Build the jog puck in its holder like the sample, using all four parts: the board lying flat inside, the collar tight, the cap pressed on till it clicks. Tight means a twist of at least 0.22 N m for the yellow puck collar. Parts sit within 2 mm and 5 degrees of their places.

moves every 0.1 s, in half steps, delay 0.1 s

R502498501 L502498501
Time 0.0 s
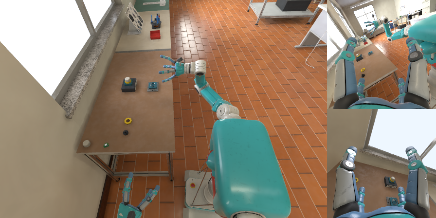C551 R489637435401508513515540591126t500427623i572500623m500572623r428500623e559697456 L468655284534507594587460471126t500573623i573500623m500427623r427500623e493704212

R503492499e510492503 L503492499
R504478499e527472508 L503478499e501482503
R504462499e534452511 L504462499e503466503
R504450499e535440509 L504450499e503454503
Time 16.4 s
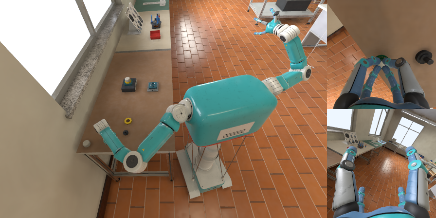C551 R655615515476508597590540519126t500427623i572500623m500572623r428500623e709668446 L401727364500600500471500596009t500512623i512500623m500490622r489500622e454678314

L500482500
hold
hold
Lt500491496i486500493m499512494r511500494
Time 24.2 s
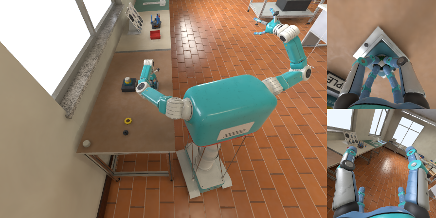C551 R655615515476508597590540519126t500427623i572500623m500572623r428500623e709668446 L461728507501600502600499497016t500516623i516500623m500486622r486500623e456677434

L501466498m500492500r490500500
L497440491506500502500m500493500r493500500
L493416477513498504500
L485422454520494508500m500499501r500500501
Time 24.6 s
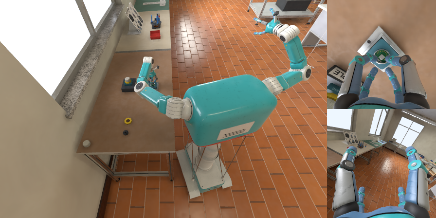C551 R655615515476508597590540519126t500427623i572500623m500572623r428500623e709668446 L460719506500600505600500498029t500521623i522500623m500478623r478500623e454675433

L478448435527490513500
L476472423531488514500e431516397
L471482410528486511500
L466490393519484508500
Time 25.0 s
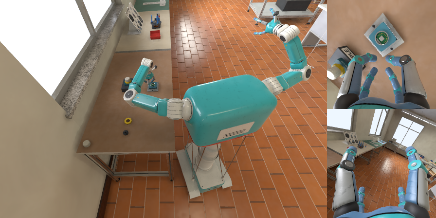C551 R655615515476508597590540519126t500427623i572500623m500572623r428500623e709668446 L455709492490596525599509506030t500522623i522500623m500478623r478500624e439674415

L462496386509484505500
L462502386499484502500
L462506386496482501500
L460508385494482500500
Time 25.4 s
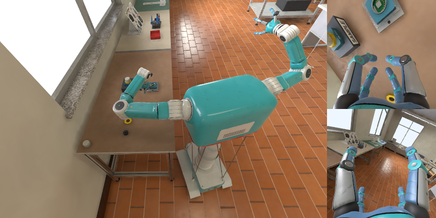C551 R655615515476508597590540519126t500427623i572500623m500572623r428500623e709668446 L446709468483594529597512520030t500522623i522500623m500478623r478500624e428671389

L463506395496484501500e493436400
L469504411496486501500
L470504420496488499500
L474502434496490499500e521386452
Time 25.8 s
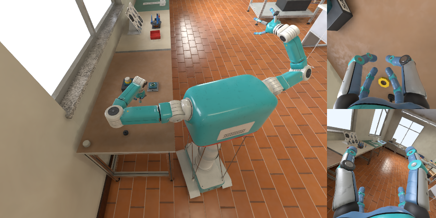C551 R655615515476508597590540519126t500427623i572500623m500572623r428500623e709668446 L438711446479595524594513531030t500522623i522500623m500478623r478500624e426656367

L482500449496492501500
L488502459497494501500e548352515
L488502459497494501500
L484498457498492499500
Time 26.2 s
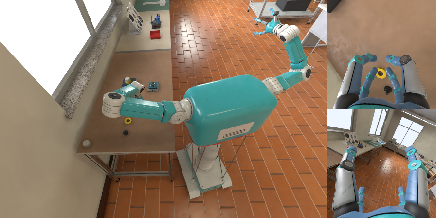C551 R655615515476508597590540519126t500427623i572500623m500572623r428500623e709668446 L434712435477595520592514536030t500522623i522500623m500478623r478500624e433627362

L480502448498492499500
L471502424497488501500
L462504398495484503500
L458510385492482504500
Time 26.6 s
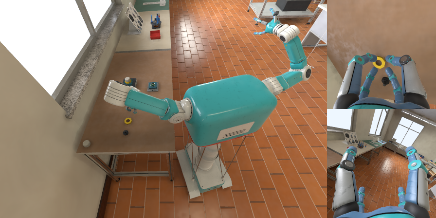C551 R655615515476508597590540519126t500427623i572500623m500572623r428500623e709668446 L429713420476596516589515543030t500522623i522500623m500478623r478500624e443610363

L460518387493482502500
L462524394495484503500
L469528409495486503500
L478524430496488501500
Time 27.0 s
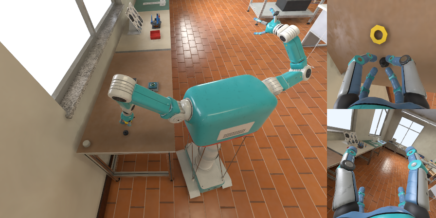C551 R655615515476508597590540519126t500427623i572500623m500572623r428500623e709668446 L421718397472596509582519554030t500522623i522500623m500478623r478500624e451603361

L483516453496492501500
L492506479
hold
hold
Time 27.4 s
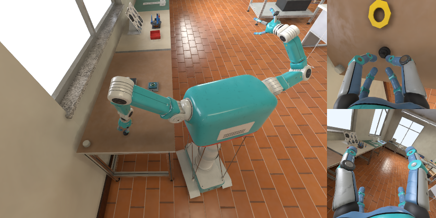C551 R655615515476508597590540519126t500427623i572500623m500572623r428500623e709668446 L418721388471596506580521557030t500522623i522500623m500478623r478500624e450604360

L500500500
L498514499
L496528501
L494534500
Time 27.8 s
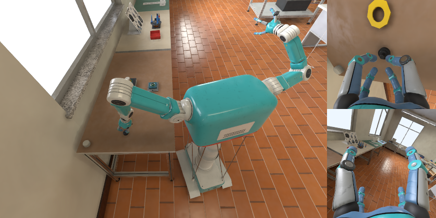C551 R655615515476508597590540519126t500427623i572500623m500572623r428500623e709668446 L418723389471596505580521557030t500522623i522500623m500478623r478500624e448606359

L491534501
L491528501
L494522500499500502500
L496512501
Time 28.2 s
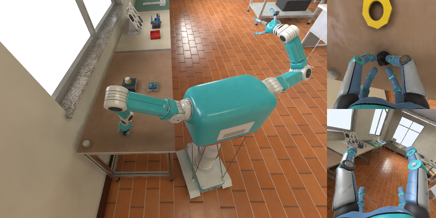C551 R655615515476508597590540519126t500427623i572500623m500572623r428500623e709668446 L416731389471596505579521557030t500522623i522500623m500478623r478500624e442613357

hold
hold
hold
Lt500496501i496500501m500506500r506500500
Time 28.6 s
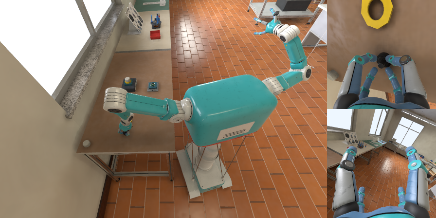C551 R655615515476508597590540519126t500427623i572500623m500572623r428500623e709668446 L415732389471595505579521557030t500522623i522500623m500478623r478500624e441615357

L500496500503498499500i496500501
L500496500503500499500t500495500i495500500m500506500r506500500
L500496500500502500500t500494499i493500499m500506499r506500499
L501498498t500494500i493500500m500506500r506500500
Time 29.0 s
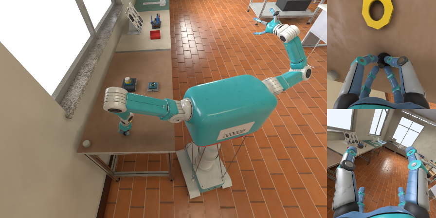C551 R655615515476508597590540519126t500427623i572500623m500572623r428500623e709668446 L415732389471596506580520557020t500517623i518500624m500484624r483500624e441615357

Lt500495500i494500500m500506500r506500500
Lt500495500i494500500m500505500r506500500
L500498500t500500499i493500499m500501499r501500499
Lt500496498i493500496m500508496r507500496
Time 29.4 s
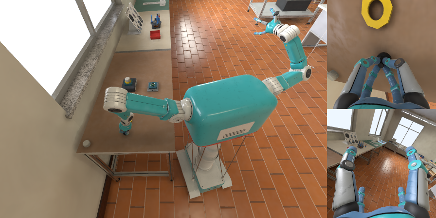C551 R655615515476508597590540519126t500427623i572500623m500572623r428500623e709668446 L416732389471595506580521557011t500512624i513500624m500487624r488500624e441615357

L500496500t500491495i487500492m500514492r513500492
L500486500t500489495i486500491m500516491r516500491
L500474500t500492496i489500493m500512493r513500493
L501462498i489500494m500512494
